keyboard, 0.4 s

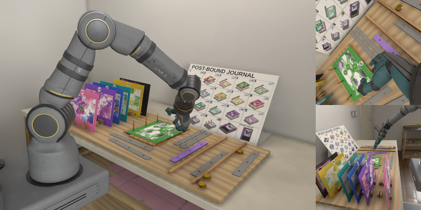R 67 321 915, -55 38 74, 56 83 -2, 29, tips 13 11 91, 13 68 93, 5 37 63. Base. Camera 1254, 1 28 96, 100 -5 0

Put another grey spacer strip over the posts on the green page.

> a14 f3 s5 q18 l15 x8 index 1 -4 -1 middle 0 1 -2
